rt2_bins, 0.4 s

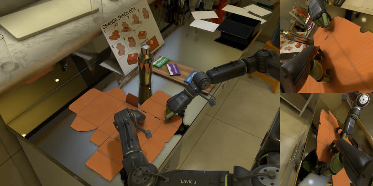R 471 -144 -1, 22 0 -98, 34 94 8, 30, tips 15 16 107, 16 78 107, 6 44 74, -10 41 66, -22 39 60. L 578 16 0, 25 -1 -97, -3 100 -2, 30, tips 16 -16 107, 16 -79 108, 6 -44 75, -10 -41 66, -22 -39 59. Base. Camera 115 620 911, 43 -60 -67, -82 -58 -1

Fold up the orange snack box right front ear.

0 128 133 128 128 129 130 177 128 128 128 128 128 128 128 128 128 128 128 128 128 128 128 128 128 128 128 128 128 170 128 128 128 129 129 128 128 128 128 128 128 128 128 128 128 128 128 128
